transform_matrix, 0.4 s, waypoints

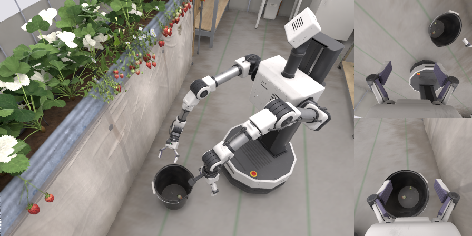R 732 -111 468, 61 55 -57, 66 -75 0, 96. L 680 248 745, 0 0 -100, 0 -100 0, 96. Camera 1018 608 1752, -30 -59 -75, -89 45 0
right matrix: 0.426 0.665 0.614 0.732 0.379 -0.747 0.546 -0.111 0.821 0.000 -0.570 0.468; gripper: 0.096
left matrix: 1.000 0.000 -0.002 0.680 0.000 -1.000 0.001 0.248 -0.002 -0.001 -1.000 0.745; gripper: 0.096

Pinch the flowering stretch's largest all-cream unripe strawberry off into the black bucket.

done
